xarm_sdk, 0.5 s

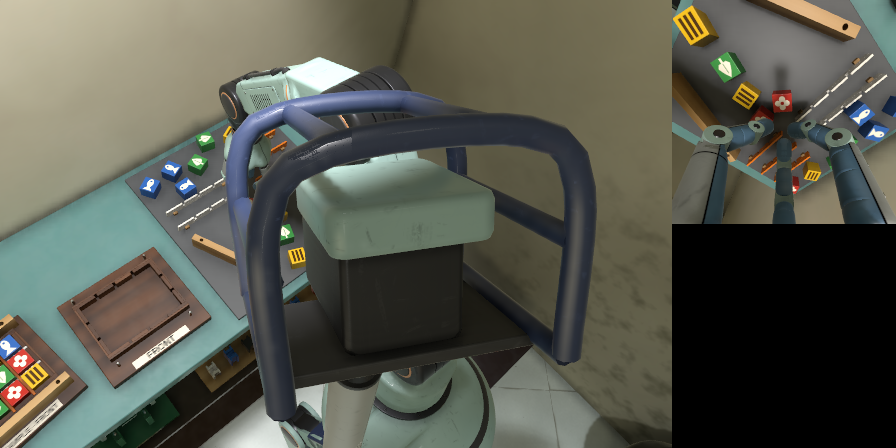R 467 -20 119, 0 -1 -100, 97 25 0, 16, tips 0 -22 145, 12 7 144, -11 7 144. Base. Camera -106 386 1132, 32 -41 -85, -64 -76 12
arm.set_servo_cartesian([467.1, -20.3, 119.1, 180.0, 0.5, 104.4])
arm.set_gripper_position(98)
arm.move_thumb(0.0, -22.0, 145.2)
arm.move_index(11.5, 6.7, 144.0)
arm.move_middle(-11.5, 6.8, 144.0)
base.move(0.0, 0.0, 0.0)

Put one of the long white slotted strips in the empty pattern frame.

arm.set_servo_cartesian([516.4, 39.7, 68.0, 179.6, -0.1, 91.9])
arm.set_gripper_position(142)
arm.move_thumb(0.0, -19.2, 145.9)
arm.move_index(17.5, 10.0, 146.7)
arm.move_middle(-17.6, 10.1, 146.7)
base.move(-0.1, 0.2, 0.0)
